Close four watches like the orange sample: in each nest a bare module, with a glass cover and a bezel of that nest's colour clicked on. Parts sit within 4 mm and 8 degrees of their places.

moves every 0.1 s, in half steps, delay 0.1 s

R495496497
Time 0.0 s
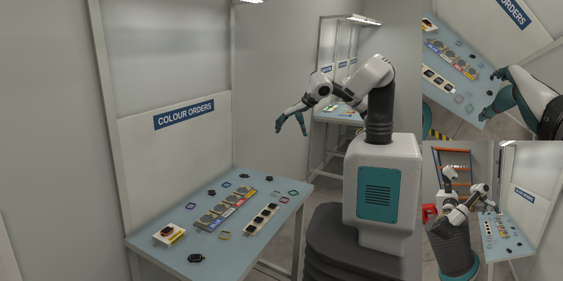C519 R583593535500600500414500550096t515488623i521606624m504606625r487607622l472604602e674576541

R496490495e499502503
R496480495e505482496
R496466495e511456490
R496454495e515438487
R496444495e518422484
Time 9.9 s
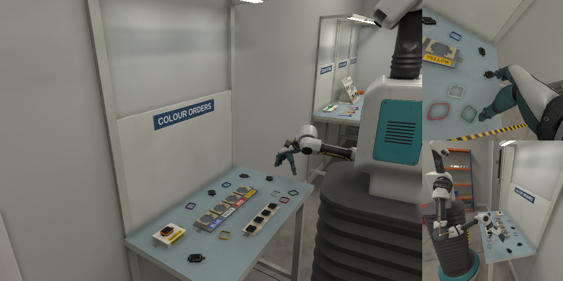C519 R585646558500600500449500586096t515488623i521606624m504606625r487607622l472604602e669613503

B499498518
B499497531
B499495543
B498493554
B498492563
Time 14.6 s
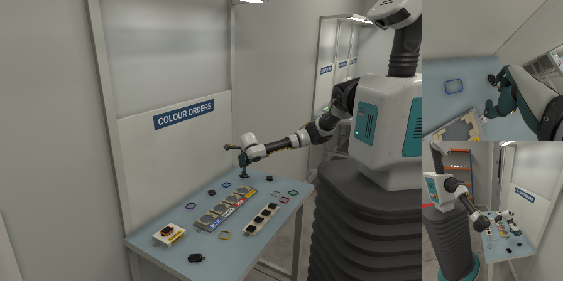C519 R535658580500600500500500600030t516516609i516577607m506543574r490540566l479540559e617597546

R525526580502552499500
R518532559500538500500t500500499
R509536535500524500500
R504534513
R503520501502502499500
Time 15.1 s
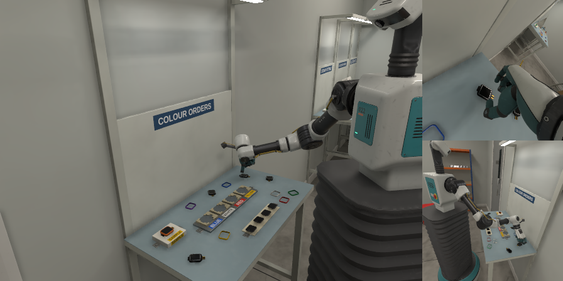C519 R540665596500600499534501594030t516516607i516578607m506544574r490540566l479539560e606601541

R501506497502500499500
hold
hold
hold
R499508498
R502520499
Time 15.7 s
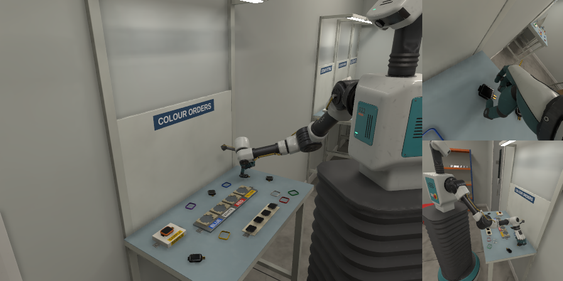C519 R540668596500600500535500594030t516516607i516578607m506544574r490540566l479539560e604603539

R502528499
R501524497
R499518498
R499510498t501504499i501495500
Rt501505499
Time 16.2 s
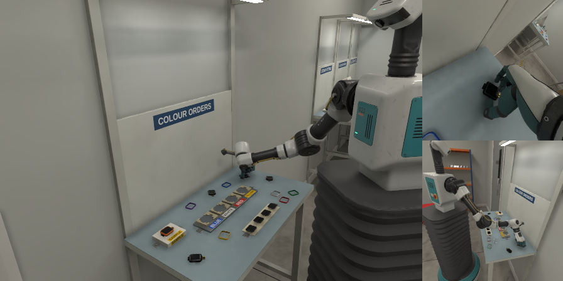C519 R540675597500600500535500594030t516516607i516578607m506544574r490540566l479539560e601606536

Ri501495500
R501496497t500504500i500495500
Ri500495500
Ri500495500
Rt501502500i501495500
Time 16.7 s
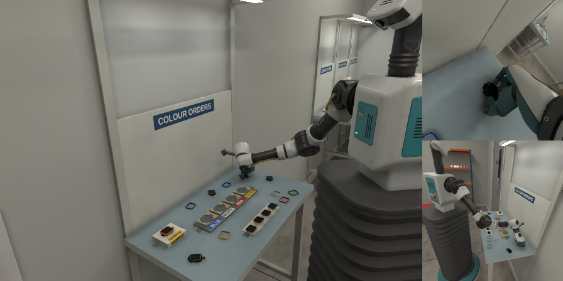C519 R540675596500600500535500594020t516522606i517570608m506544574r490540566l479539560e601606535

Rt500499499i500498499m500500499r500500499l500501499
Rt500502499i501496498m500500497r500500497l500501498
Rt500505498i501495497l501500497
Rm500500497r500500497l501500497
R501492497t500506499i501493498m500500497r500500497
R501482497t500505498m500500497r500500497l501500497
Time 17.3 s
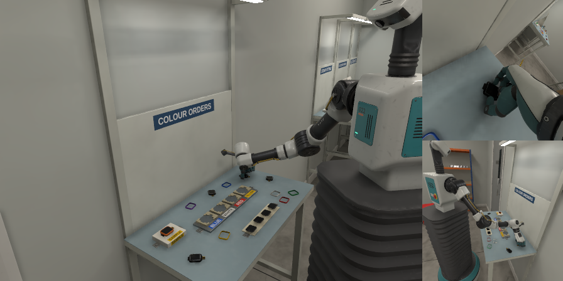C519 R540675596500600500535500594019t517522607i517569608m506544571r490540564l479539557e601606535

R499462498m500500497r500500497
R499444496500498500500
R494438481500490500500i501492497m500500497r500500497l500500498
R489446461500480500500
R477464430500460500500
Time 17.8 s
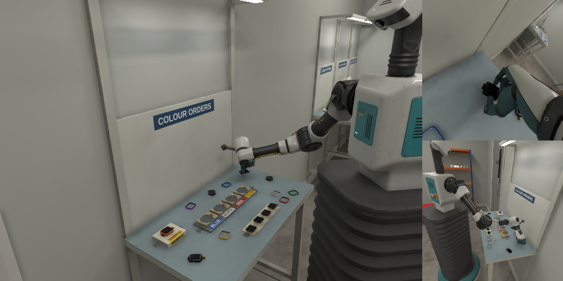C519 R540668596500600500534500594019t517522607i517569608m506544568r490540560l480539554e606602540

R465480400500444500500m500500497r500501498l500501499
R458492379500432500500
R455496372500428500500
R455498370498424501500m500501499r499501499l500501499
R455498370498424501500
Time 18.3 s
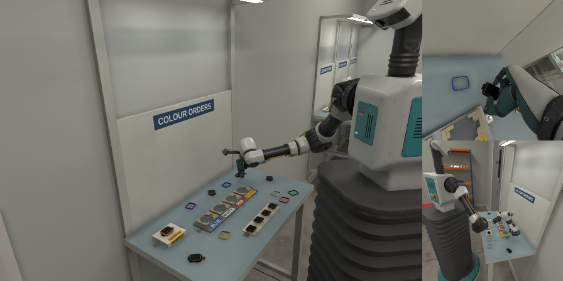C519 R531662571500600501486499599019t517522607i517569608m506544563r491541557l479540552e616605538

R455500372500426500500
R456502373500428500500t499505498r500502499l500501499
R459508389500436500500
R468516410498448501500
R479528444498466501500
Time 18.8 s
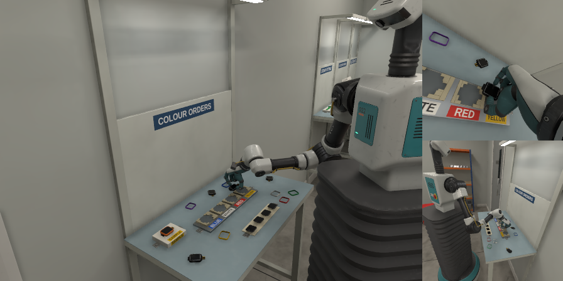C519 R521663540500600501431499572019t517522607i517569608m506545563r490543556l478542551e619617522

R490534470500482500500
R496524489500494500500
hold
hold
hold
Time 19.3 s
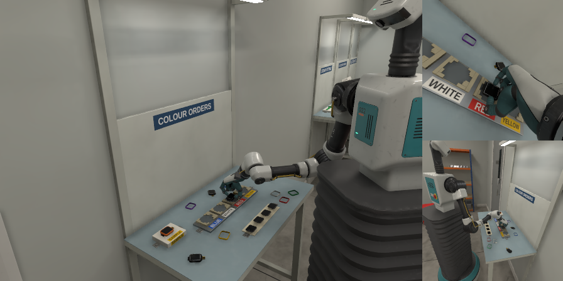C519 R518669532500600500420500560019t517522607i517569608m506545563r490543556l478542551e618621515

R500502500
R500508500500498500500
R499510498
R499508498
R499506498
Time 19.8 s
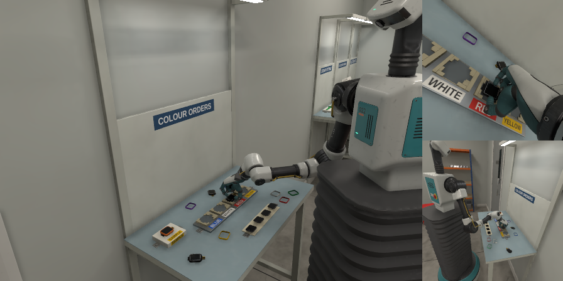C519 R518671532500600500419500559019t517522607i517569608m506545563r490543556l478542551e618621515

R499504498t499504499i501494498
Rt500501499i501498499
Rt500499500i500501500
Rt500496500i500503500
Rt499494500i499506500
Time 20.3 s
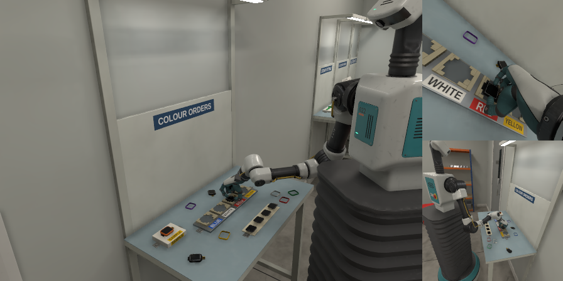C519 R518671532500600500419500559020t517522607i517570608m506545563r490543556l478542551e618621514

Ri499507500m500499505r500498504l500498504
Rm500498507r500499504l500499503
Rm500499509r500498507l501498506
Rm500500506
Rm500501504r500500504l500500503
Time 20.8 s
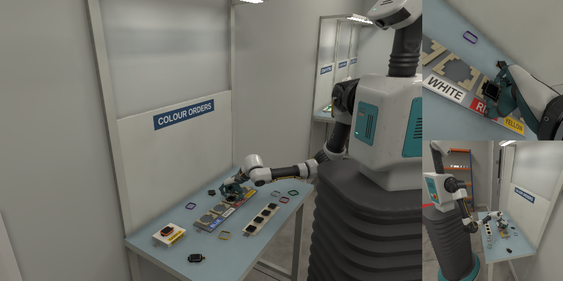C519 R518672532500600500419500559028t516516607i516577608m506543571r490541561l478540555e618621514

Rr500500502l500500502
Rr500500502l500500502
Rm500500501
Rr500500502
R499486498l500500501
R499466498
R493452504500492500500i500501499
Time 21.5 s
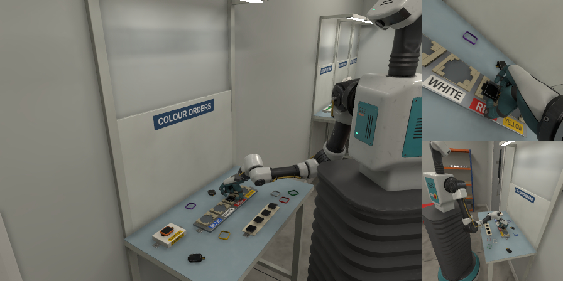C519 R518671532500600500419500559029t516516607i516577608m506544574r490541566l478540559e618621514

R480454517500480500500
R461466536500462500500
R443478551500444500500
R435490559500436500500
R435496559500436500500
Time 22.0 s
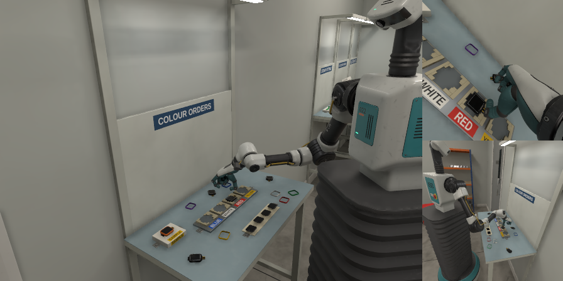C519 R509662540500600500405500533029t516516607i516578607m506544574r490541566l478540560e614614528

R439500556500440500500
R445506550500446500500
R456516540501454502500
R473526521501470502500
R488530508501486502500
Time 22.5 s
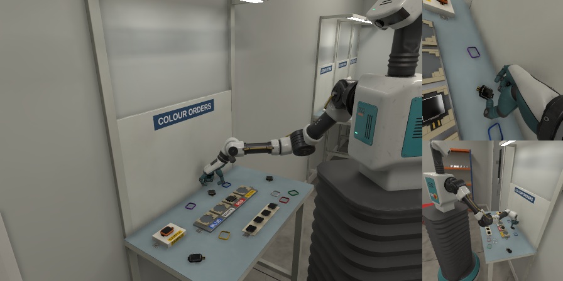C519 R495665553500600500401500487029t516516607i516578607m506544574r490541566l478540560e596605535

R498518501
R502504499
hold
hold
hold
hold
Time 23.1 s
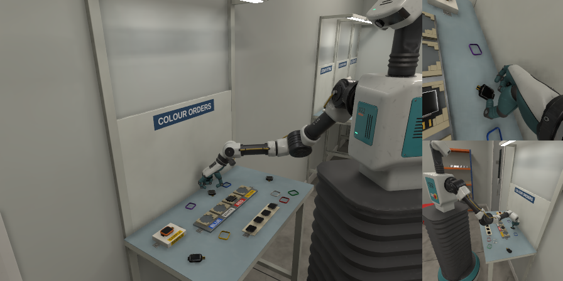C519 R494669554500600500401500484029t516516607i516578607m506544574r490541566l478540560e592606533

hold
R504496499
hold
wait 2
R499506498
R499518498
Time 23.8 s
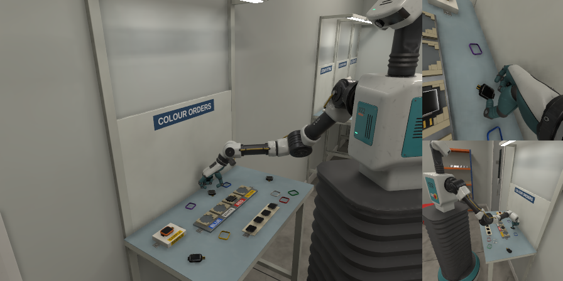C519 R495669554500600500401500484029t516516607i516578607m506544574r490541566l478540560e593606533

R501526497
R501524497
R502516499
R502508499t501505499i500495500
R501502497
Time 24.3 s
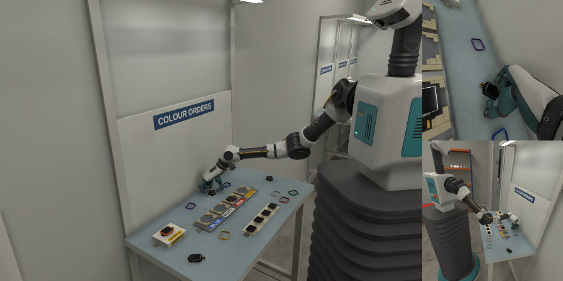C519 R495675554500600500401500484029t516516607i516578607m506544574r490541566l478540560e590607530

hold
Rt501503500i501495500
Ri500495500
hold
Rt500502500i501495500
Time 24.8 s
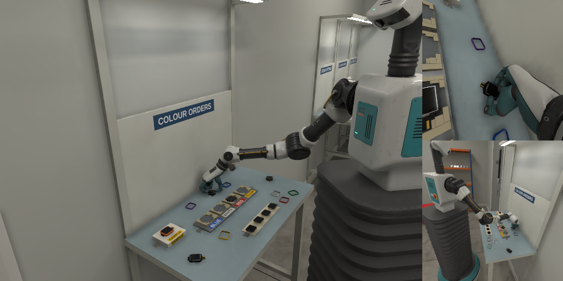C519 R495675554500600500401500484019t517522606i517570607m506544574r490541566l478540560e590607530

Rt499499500i500498500
Rt500502499i501496499m500500498r500500498l501500498
Rt500505498i501494497m500500497r500500497
Rm500500497l501500497
R501492497t500507498i501492497m500500497r500500497
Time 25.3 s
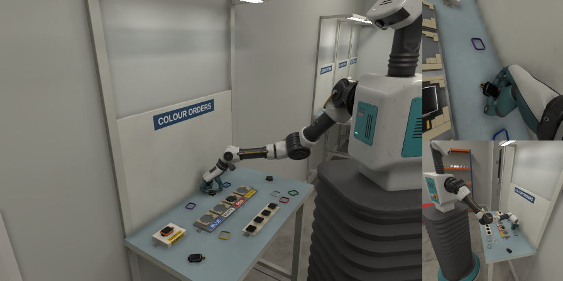C519 R495675554500600500401500484019t517522607i517569608m506544572r490541564l479540558e590607530

R501482497t500506498m500500497r500500497l501500498
R501462497m500500497l500500498
R504442499500498500500m500500497r500500497l500500498
R511430501500490500500
R523432501500476500500m500500497r500500497l500501498
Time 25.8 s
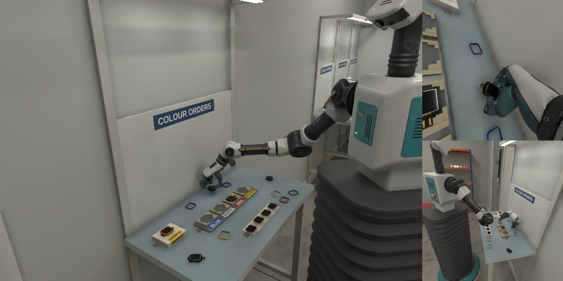C519 R495669554500600500401500484019t517522607i517569608m506544568r490540561l479540555e592606533

R542448501500456500500
R561468501500438500500m500500497r500501497l500501498
R570484502498428501500
R573492503497424499500
R573496503497424499500m500501499r499501499l500501499
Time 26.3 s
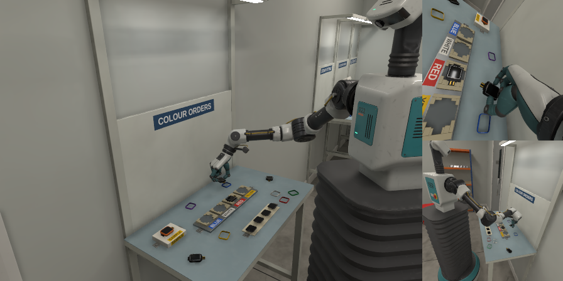C519 R508659555500600501419500441019t517522607i517569608m506544564r490541557l479541552e600594546

R573496503500424500500
R573496503500424500500
R575496505500422500500
R575496505497422499500
R575496505499424498500
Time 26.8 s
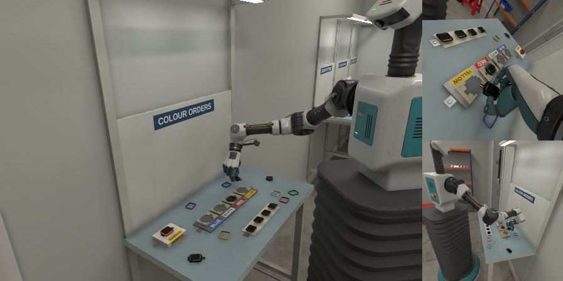C519 R526659557499600501472501404020t517522607i517569608m506545563r490542556l478542551e600588550

R573498503499424498500
R575498503499424498500
R572498501499424498500
R568496503500430500500
R556496503500444500500
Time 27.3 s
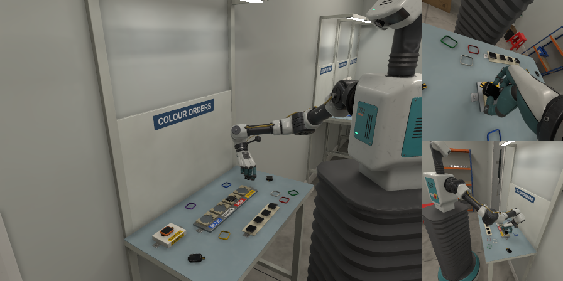C519 R542659558499600500530500405020t517522607i517569608m506545563r490542556l478542551e601588551

R539496502499460498500
R521498499499478498500
hold
hold
hold
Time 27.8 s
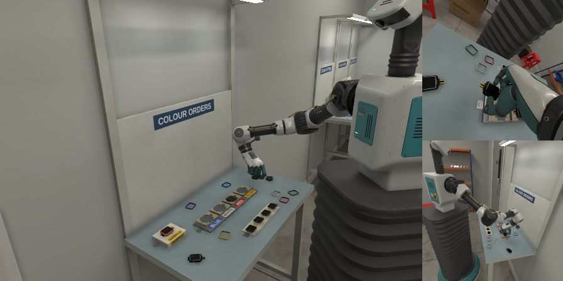C519 R550659559500600500558500418020t517522607i517569608m506545563r490542556l478542551e604587551

hold
B501501504
B506505517
B512511534
B517516549
B520520559
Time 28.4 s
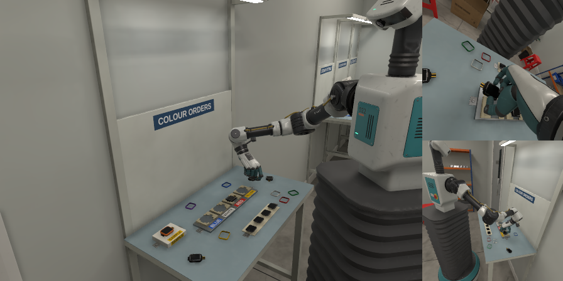C519 R545659555499600499560500420020t517522607i517569608m506545563r490542556l478542551e596588548

R496496493502500499500 B521521565
B520520562
B518518555
B514514542
R507496502 B508508526
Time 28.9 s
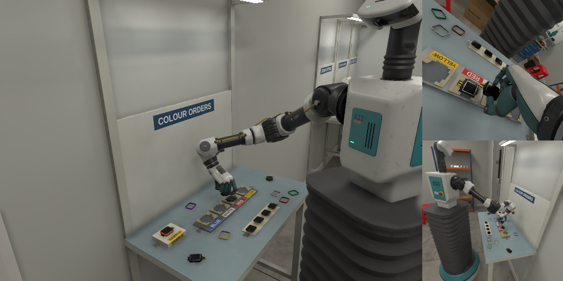C519 R508659519500600500577500437020t517522607i517569608m506545563r490542556l478542551e563588527

hold
hold
hold
hold
hold
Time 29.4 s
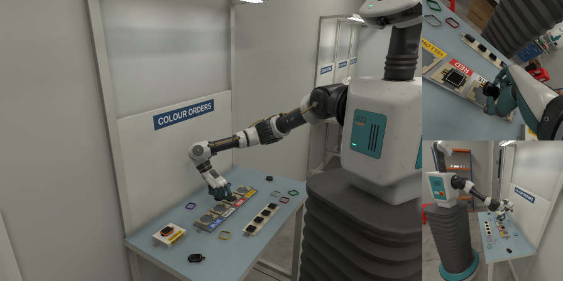C519 R504659513500600500580500440020t517522607i517569608m506545563r490542556l478542551e557588523

hold
hold
hold
hold
R502516499
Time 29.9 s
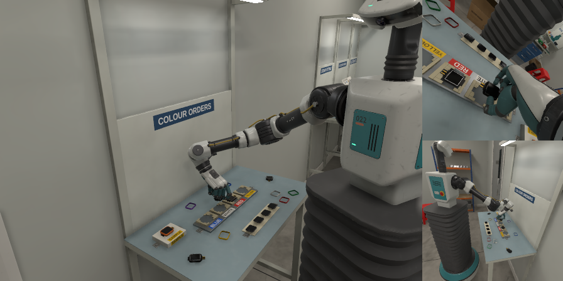C519 R504659512500600500580500440020t517522607i517569608m506545563r490542556l478542551e557588523

R501536497
R503548495
R503542497
R503526497
hold
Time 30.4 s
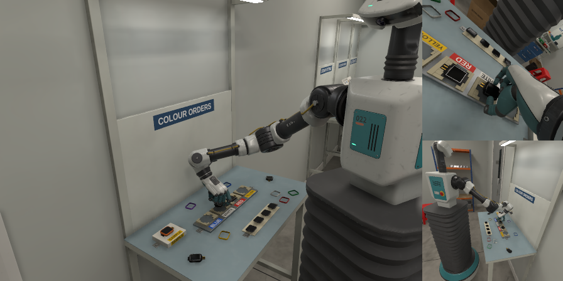C519 R504667512500600500580500440020t517522607i517569608m506545563r490542556l478542551e556595517

hold
R502496499
hold
R500498500
R497504499
R499508498
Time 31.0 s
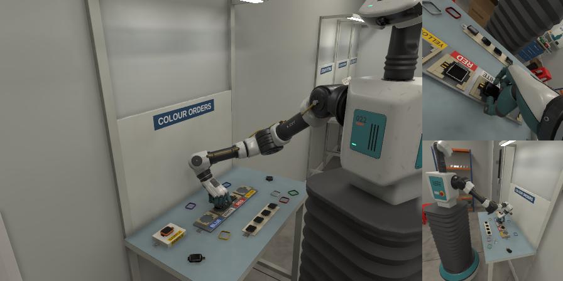C519 R504669512500600500580500440020t517522607i517569608m506545563r490542556l478542551e556596516

R499508498
R501506497
R501504497
R501502497t500503499i501496499
Rt500499500i500499500
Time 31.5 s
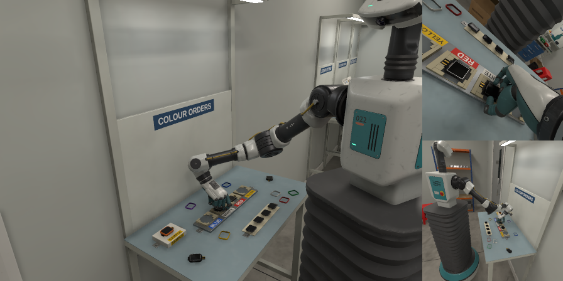C519 R503671512500600500580500440020t517522607i517569608m506545563r490542556l478542551e555598513

Rt500497500i500502500
Rt499495500i499504500
Rt499495500i499508500m500499503r500499502l500499501
Rm500500506r501497503l500500503
Rm500500506r500499506l500499504
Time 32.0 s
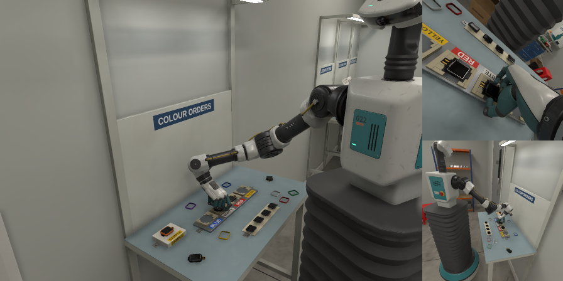C519 R503672512500600500580500440026t517518607i516573608m506545564r490542556l478542551e555598513

Rm500500506
Rm500499505r500500504l501498504
Rm500499504r500500502
Rm500500503r500500502l501499503
Rr500500502
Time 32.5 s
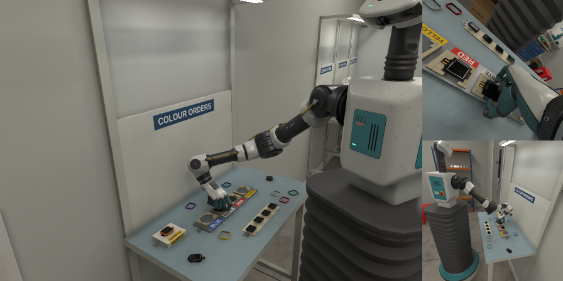C519 R503672512500600500580500440029t516516607i516577608m506543573r490540563l478539557e555598513

Rr500500502l500500502
R502492499r500500502
R502474499
R501454496500504500500
R497450486500518500500
R494456475500534500500
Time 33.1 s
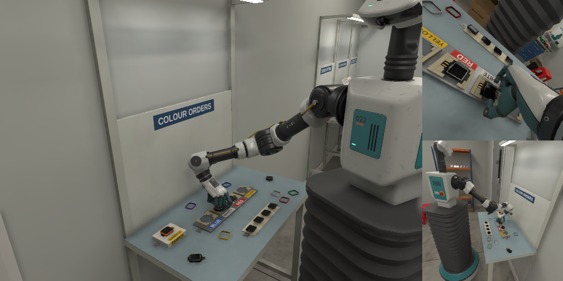C519 R503668512500600500580500440029t516516607i516577608m506544574r490540566l478539560e556595516

R489470460500552500500
R484482451500566500500
R482492445498574501500
R480496446498576501500
R480498446498576501500
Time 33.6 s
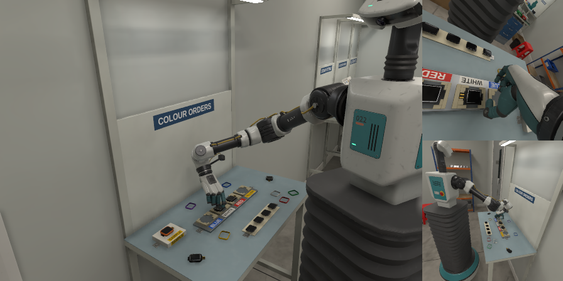C519 R500662503500600501545501411029t516516607i516577608m506544574r490540566l478539560e559585525

R480498446500576500500
R482498445500576500500
R480498446501576502500
R482498451501570502500
R482498453499566503500
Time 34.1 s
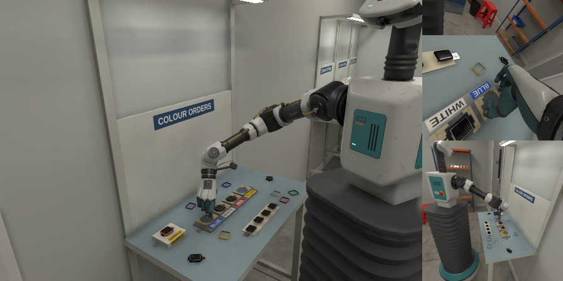C519 R495662490501600501482501402029t516516607i516577608m506544574r490540566l478539560e564575532

R483498455499562503500
R486498456501558502500
R487496456501558502500
R486496456501562502500
R486498456501566502500
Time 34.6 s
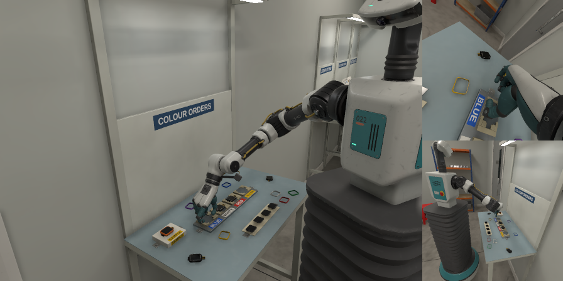C519 R492662480501600500439501421029t516516607i516577608m506544574r490540566l478539560e572583531

R485498454501572502500
R485498454501574502500
R485498454500576500500
R487498456502576499500
R488500458502576499500
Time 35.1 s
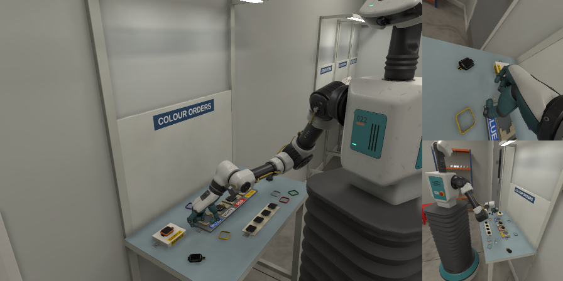C519 R488661470500600499405500469029t516516607i516577608m506544574r490540566l478539560e584612508

R489500460502576499500
R491500459502574499500
R493500460502574499500
R493500460502576499500
R491500461502576499500
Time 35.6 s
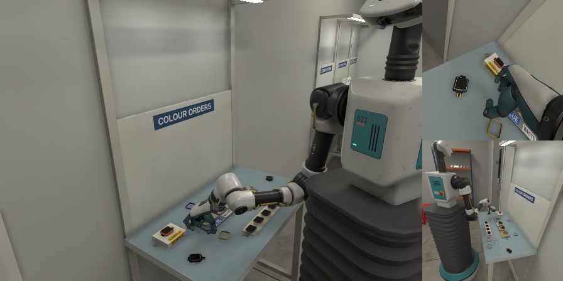C519 R485661460500600499406500533029t516516607i516577608m506544574r490540566l478539560e584627471

R491498461502576499500
R491498461502576499500
R491498461500574500500
R491500461500574500500
R492506465500570500500
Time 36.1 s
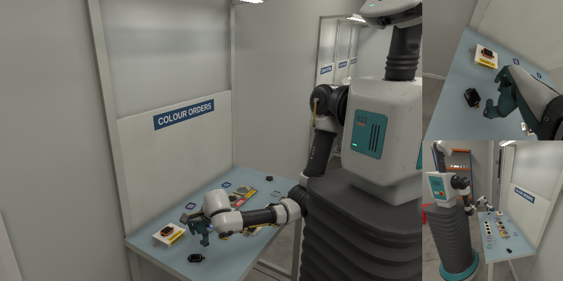C519 R483662449500600500451500587029t516516607i516577608m506544574r490540566l478539560e573625447

R494512468500564500500
R497524478500546500500
R497532486499526498500
R502526493499512498500
R502510499
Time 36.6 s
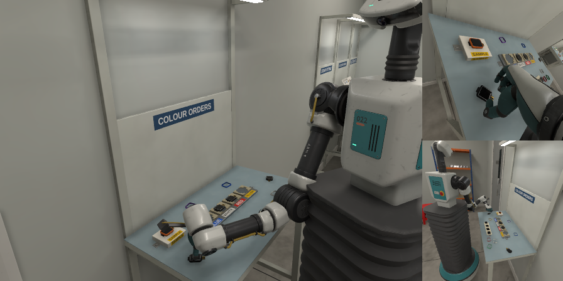C519 R481667443500600500496500600029t516516607i516577608m506544574r490540566l478539560e560619438

hold
hold
hold
R501510497
R501520497
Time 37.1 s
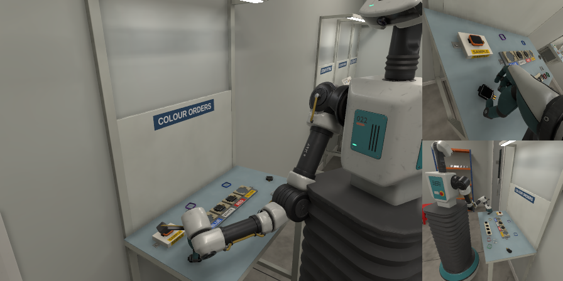C519 R481669443500600500498500600029t516516607i516577608m506544574r490540566l478539560e559619438

R501526497
R502522499501500502500
R502518499
R504510499t500505500i500495500
R502504499
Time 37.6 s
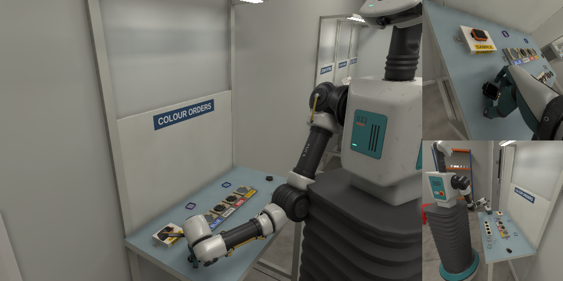C519 R481675443500600500498500600029t516516607i516577608m506544574r490540566l478539560e559619438

Ri501495500
Rt501503500i501495500
Ri501495500
Ri500495500
Rt499498499i500499499
